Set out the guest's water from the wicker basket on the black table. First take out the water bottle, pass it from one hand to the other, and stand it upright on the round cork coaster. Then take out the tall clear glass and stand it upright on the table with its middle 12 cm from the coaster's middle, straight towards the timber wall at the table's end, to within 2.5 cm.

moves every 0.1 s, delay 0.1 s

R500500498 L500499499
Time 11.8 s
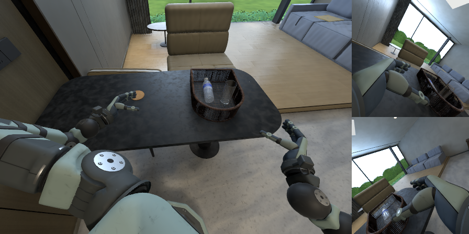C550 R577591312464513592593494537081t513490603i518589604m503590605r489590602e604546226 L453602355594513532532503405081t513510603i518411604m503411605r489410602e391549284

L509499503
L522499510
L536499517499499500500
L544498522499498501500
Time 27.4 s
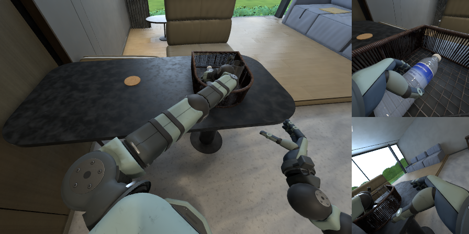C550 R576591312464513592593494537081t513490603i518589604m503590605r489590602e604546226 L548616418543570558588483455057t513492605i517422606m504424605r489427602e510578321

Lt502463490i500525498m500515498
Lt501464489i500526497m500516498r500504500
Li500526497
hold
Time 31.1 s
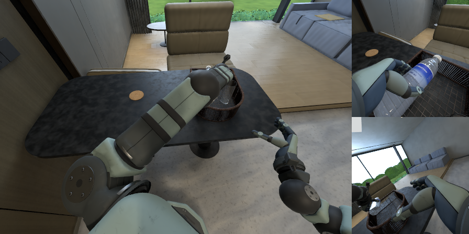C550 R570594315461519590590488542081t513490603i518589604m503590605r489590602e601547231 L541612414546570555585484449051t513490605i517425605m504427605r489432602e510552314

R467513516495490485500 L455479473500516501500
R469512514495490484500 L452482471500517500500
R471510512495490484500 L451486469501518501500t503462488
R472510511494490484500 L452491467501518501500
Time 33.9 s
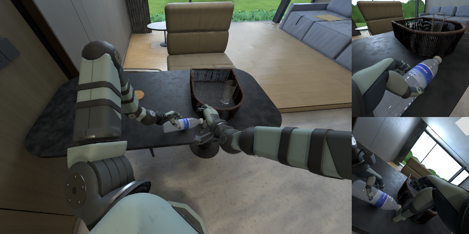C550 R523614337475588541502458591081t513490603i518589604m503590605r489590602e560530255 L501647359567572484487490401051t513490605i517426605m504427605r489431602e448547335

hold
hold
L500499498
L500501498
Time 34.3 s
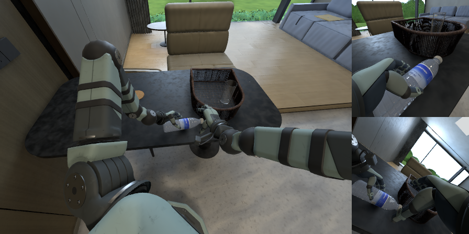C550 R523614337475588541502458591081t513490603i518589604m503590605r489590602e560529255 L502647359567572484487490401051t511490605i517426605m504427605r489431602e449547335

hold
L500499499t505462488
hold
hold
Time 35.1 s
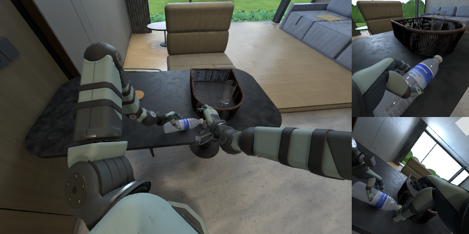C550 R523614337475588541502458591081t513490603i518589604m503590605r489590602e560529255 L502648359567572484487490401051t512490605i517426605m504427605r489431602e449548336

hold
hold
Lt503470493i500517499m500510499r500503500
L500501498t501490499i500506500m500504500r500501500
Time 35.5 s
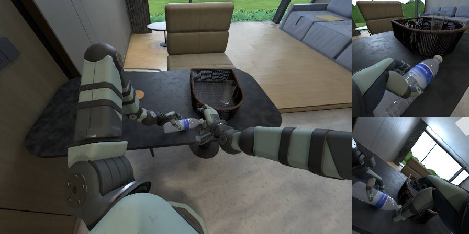C550 R523614337475587541502458591081t513490603i518589604m503590605r489590602e560530256 L502649359567572484487490401051t513490605i517426605m504427605r489431602e449549337

Lt500501500i500499500m500499500r500499500
hold
Lm500499500r500499500
Lt500499500i499500500r500499500
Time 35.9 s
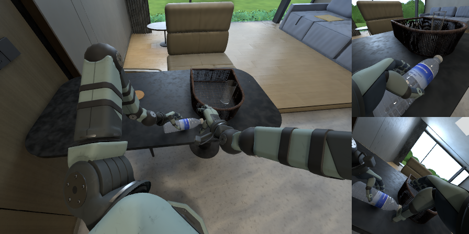C550 R523615337475588541502458591081t513490603i518589604m503590605r489590602e560530256 L502649359567572484487490401056t513493605i518424605m504426605r489430603e449549336

Lt500501500i500498500m500498500r500497500
Lt500505499i500494500m500494500r500493500
Lt500511499i500491500m500489500r500489499
Lt500512500i500488498m499486500r500489500
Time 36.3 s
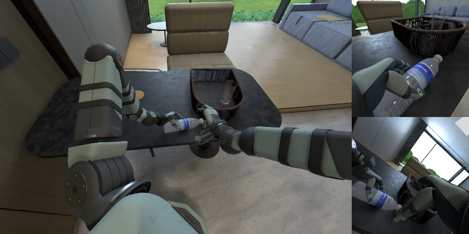C550 R523614337475588541502458591081t513490603i518589604m503590605r489590602e560530256 L502649359567572484487490401059t513494605i517421605m504423605r489428602e449549336

Lt500511500i500492498m499489499r500490500
L500499499i500498499m500495500
L500497499t500502500m500500499
R500499499 L497485499m500502500
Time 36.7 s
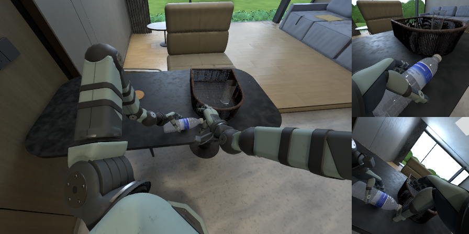C550 R523614337475587541502458591081t513490603i518589604m503590605r489590602e560529256 L502649359567572484487490401081t513508604i517409604m503409605r489414603e449549337

L494470498m500503500
L496458500500502499500i500501500m500503500
L501451503499505498500i500501501
L509451509498508496500i500502501m500502500
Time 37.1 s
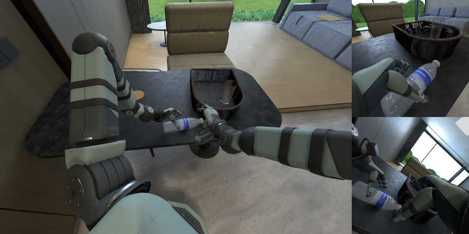C550 R523614337475588541502458591081t513490603i518589604m503590605r489590602e560529255 L500639359567572483486490402081t513508604i517411604m503412605r489413603e447539331

L517453515498510494500i500502501
L523456518497511493500
L526457519497512494500
L528458516498511494500
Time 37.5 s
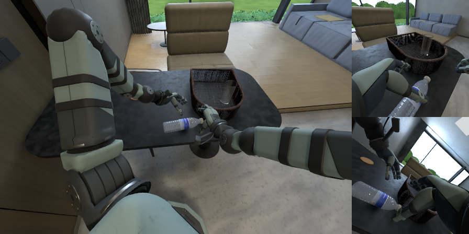C550 R523614337475587541502458591081t513490603i518589604m503590605r489590602e560530256 L506619365570566471472488405081t513508604i517413605m503413605r489413603e448528324

L529460512499509495500
Re517509501 L519475506499505497500
Re534519501 L508490501
Re540526501
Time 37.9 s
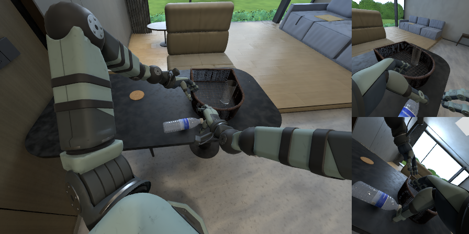C550 R523614337475588541502458591081t513490603i518589604m503590605r489590602e563531256 L517604370569561461459488409081t513508604i517413605m503413605r489413603e450526322

Re537529501
R500499499500500499500e534532501
Re531535500
R500500498e527538500
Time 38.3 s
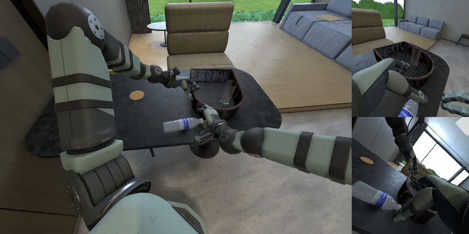C550 R522614337475588541502458591081t513490603i518589604m503590605r489590602e578542256 L517604370569560461459488409081t513508604i517413605m503413605r489413603e450526322

Re524540499
Re520541499
Re516541499
Re512542500
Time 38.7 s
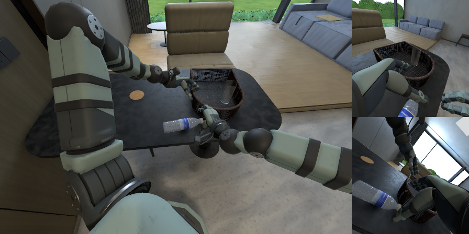C550 R522614337475588541502458591081t513490603i518589604m503590605r489590602e588558255 L517604370570560461460488409081t513508604i517413605m503413605r489413603e449526322

Re509543500
R499501500e505543500 L501497499500501499500
R492508505499499498500e493530507 L513485502500503498500
R481516512498497495500e481514517 L526470506499505497500
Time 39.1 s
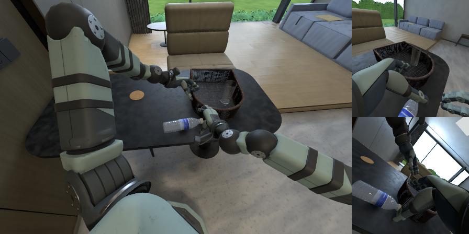C550 R522615337475588541502458591081t513490603i518589604m503590605r489590602e592576255 L517604370570560461459488409081t513508604i517413605m503413605r489413603e449527323

R471523519498495493500e469507523 L534462508499506497500
R466527523498494491500e462506526 L536461507499506497500
R466526523497494491500 L537462505499506497500
R468522521497494491500 L537463503498505497500
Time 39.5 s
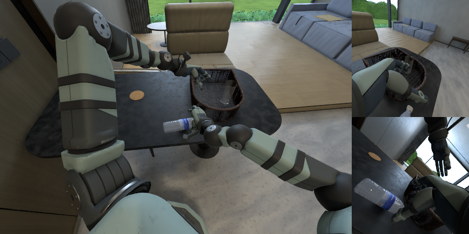C550 R512624345482591537492461592081t513490603i518589604m503590605r489590602e581581263 L530590373568556454451488413081t513508604i517413605m503413605r489413603e454526323

R474516516498495492500 L535465502499504497500
R482511511499496494500 L532469501500503497500
R491505505500498497500 L525476500500502498500
R497501501500499499500 L519482500500502499500
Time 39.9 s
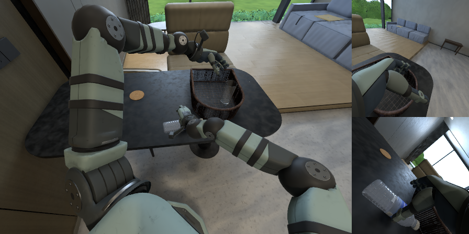C550 R502632352489594532482466592081t513490603i518589604m503590605r489590602e566581270 L543577375567553449446489417081t513508604i517413605m503413605r489413603e460528324

L509490499
L503496499
L500499498500500499500
hold
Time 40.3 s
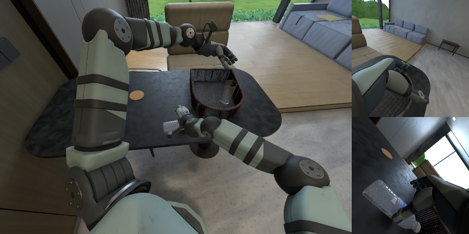C550 R500633353490594532480467592081t513490603i518589604m503590605r489590602e565580271 L549571375567552447444489418081t513508604i517413605m503413605r489413603e463529325

R500500499t500501500i500499500m500499500r500499500
R500511504t500504501i500496501m500495500r500495500 L500499498
R499524509500499500500t500504501i500495501
R499531510500498500500t500506501i500493501m500495500r500495500e487520502
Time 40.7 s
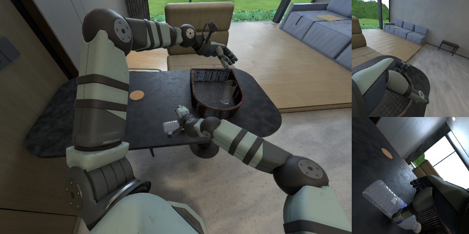C550 R500634354490594532480467592081t513491604i518587605m503588605r490588602e564581271 L550571375567552447443489418081t513508604i517413605m503413605r489413603e463529325

R499532509t500507500i500494500m500495500r500495500e489521500
R499527505t500506500i500495500m500495500r500495500e489518500
R499520502t500505500i500496500m500495500r500495500
R500511500t500506500i500495500m500495500r500495500
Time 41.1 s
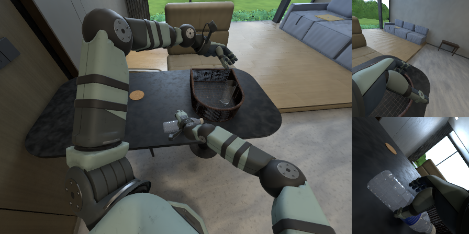C550 R499647358490594531478467592069t513499604i518579605m503582605r490582602e559589271 L549571375567552447443489418081t513508604i517413605m503413605r489413603e463529325

Rt500506500i500495500m500495500r500495500
Rt500501500i500496500m500495500r500495500
Rt500499500i500495500m500495500r500495500
Ri500495500m500495500r500495500
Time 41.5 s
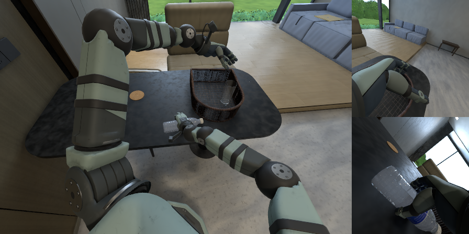C550 R499650358490594531478467592061t513502604i518574605m503576605r490576602e558591272 L550571375567552447443490418081t513508604i517413605m503413605r489413603e463529325

Ri500495500m500495500r500495500
Ri500495500m500495500r500495500
Ri501500500m500495500r500495500
Ri500501500m500495500r500495500
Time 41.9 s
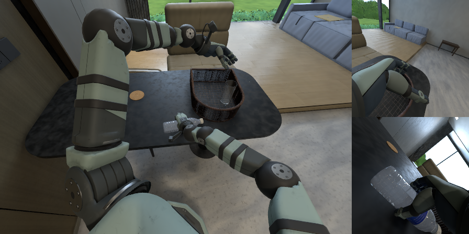C550 R499650358490594532478467592058t513500604i518570605m504570605r490570602e558591272 L550571375567552447443489418081t513508604i517413605m503413605r489413603e463529325

Rt500515501i500494500m500497500
Rt501530498i499485498m500494499
Rt502543492i499478495m500490497r500495499
R500498499m500489497r500494499
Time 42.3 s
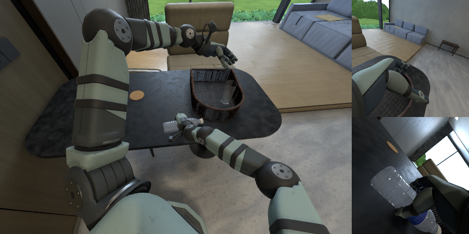C550 R499650358490594532478467592054t513502605i518568606m503569606r490568602e558591272 L550571375567552447443489418081t513508604i517413605m503413605r489413603e463529325

R500485499500500499500t502540491i500478495m500487497 Lt500502499i500498499m500497500r501497500
R502468498501499499500r500494499
R508453492503498496500r501494499
R516448485505498492500r501494499e524469496
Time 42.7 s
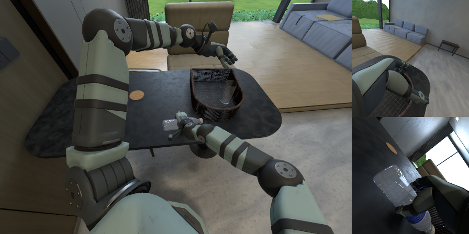C550 R499647358490594531477467592050t514504605i517567605m503567605r489567602e560587271 L549571375567552447443489418081t513509604i517413605m503412605r489412602e463529325

R522455480507497488500e527471493 Lt500501500
R527468477509496484500e527473489
R529477477509495483500e526475488
R529480479509495483500e524476486
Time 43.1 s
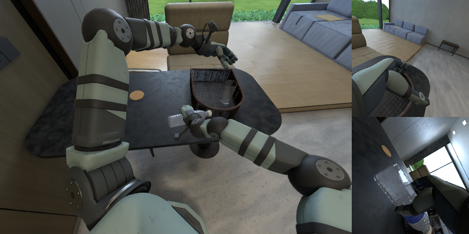C550 R509628352504591541467463587050t515505605i518567605m503567605r490566602e571575269 L549571375567552447443489418081t513511603i517411604m503411605r490410602e463529325

R529480483510495483500e522477485
R528481488510495483500
R527481493509495483500t499539491i499478495
R526480497509495483500
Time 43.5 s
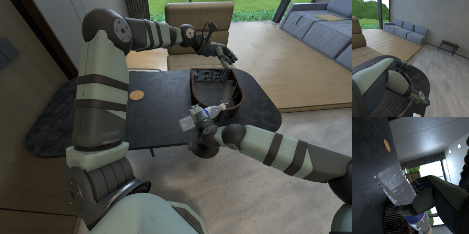C550 R521620345521581554452461578050t515505605i518567605m503567605r490565602e580565263 L549571375567552447443489418081t513511603i517411604m503411605r490410602e462529325

R526480501510496483500
R526480503510496483500
R525481506509495483500t498539491m501489497
R524481507509495483500e504487492
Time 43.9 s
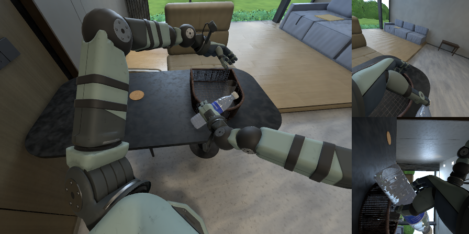C550 R533612346536566566437465569050t515505605i518567605m503567605r490565602e584555258 L549571375567552447443489418081t513511603i517411604m503411605r490410602e462529325

R524481509510495483500
R524481511510495483500
R524481511510495483500t497539491
R524480511510496483500
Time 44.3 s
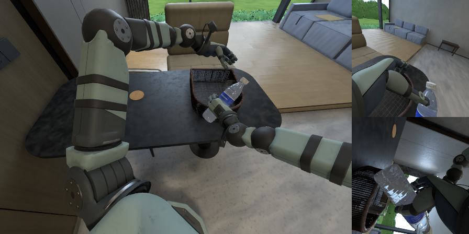C550 R543604351544546577425473560050t515505605i518567605m504567605r490565602e585550254 L549571375567552447443489418081t513511603i517411604m503411605r490410602e462529325

R524480511510496484500
R525481512510495484500e501499498
R524483511509495484500e502502499
R522484510508496486500
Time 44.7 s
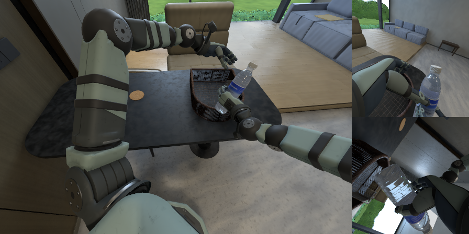C550 R553597357548526584417483553050t515505605i518567605m504567605r490566602e584546253 L549571375567552447443489418081t513511603i517411604m503411605r490410602e462529325

R516486507507497489500t496539491
R511490504505498492500
R506493501503499495500
hold
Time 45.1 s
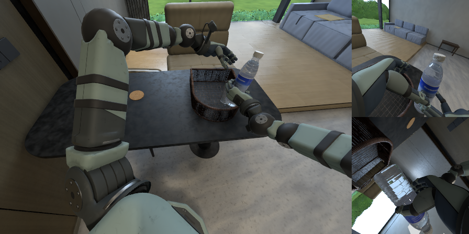C550 R561591361546507589411495546050t513505605i518567605m504567605r490566602e584546253 L549571375567552447443489418081t513511603i517411604m503411605r490410602e462529325

hold
hold
hold
hold
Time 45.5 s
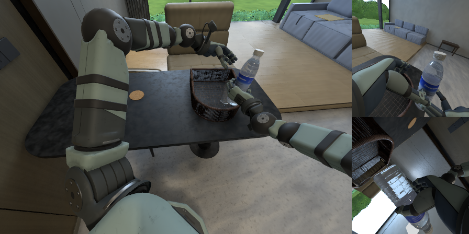C550 R562590362546506589411496546050t513505605i518567605m504567605r490566602e584546253 L549571375567552447443489418081t513511603i517411604m503411605r490410602e462529325

hold
hold
L514501490497500502500t500497501i500508501m500504500r500503500
L529503483494500504500t500495501i500509501m500506500r500505500
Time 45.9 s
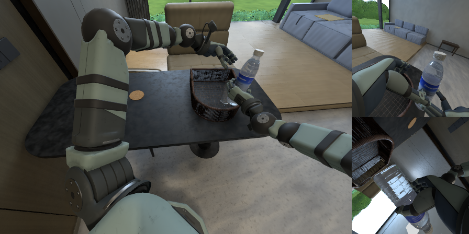C550 R562590362546506589411496546050t513505605i518567605m504567605r490566602e584546253 L549571375567552447443489418081t513511603i517411604m503411605r490410602e462529325

R501498498 L535505479495500504500i500508501
L532505479497500502500t500496500i500507500m500506500r500504500
L524504481t500494500i500506500m500506500r500504500
L515504485t500494500i500506500m500506500r500504500
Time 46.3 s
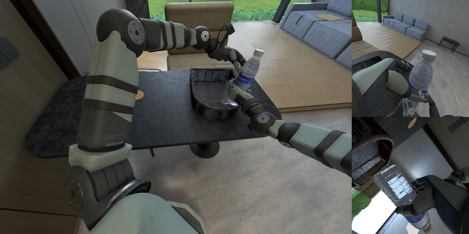C550 R562590362546506589411495546050t513505605i518567605m504567605r490566602e584546253 L562572368565551443444481419074t513506604i517421605m503417605r490415602e470529324

L508502490t500494500i500501500m500506500r500504500
Lt500494500m500505500r500504500
Lt499494500m500505500r499504500
Rt499538491 Lt500494500m500505500r499504500
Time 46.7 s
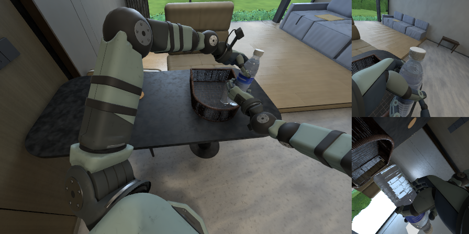C550 R562590362546506589411495546050t513505605i518567605m504567605r490566602e584546253 L566574365565551443444481419062t513499604i517425605m503423605r490420602e473528322

Lt500494500m500505500r500504500
Lt500495500m500499500r500504500
Lt500495500r500504500
Lt500493500i500505500m500503500r500501500
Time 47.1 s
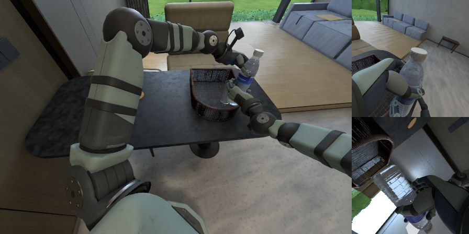C550 R562590362546506589411496546050t513505605i518567605m504567605r490566602e584546253 L566574365565551443444481419054t513492604i517424605m504427605r489425602e473528322

Lt501479497i500514500m500508499r500503500
Lt502466491i500521498m500512498r500505500
Lt503464489i500520498m500513498r501506500
Lt503463488i500522497m500515498r501507500
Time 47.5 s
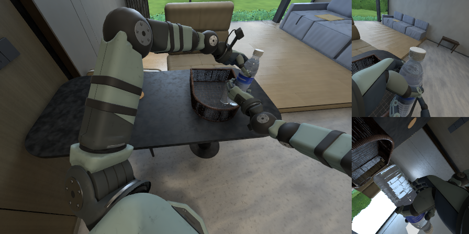C550 R562590362546506589411496546050t513505605i518567605m504567605r490566602e584546253 L566574365565551443444481419048t513489604i518429605m503427605r489425602e473528322

R500499498t499530495i500484497m500491498r500496500 Lm500516498
Rt499510500i500494500m500497500r500499500
Rt500499500i500501500m500501500r500501500
L500498498
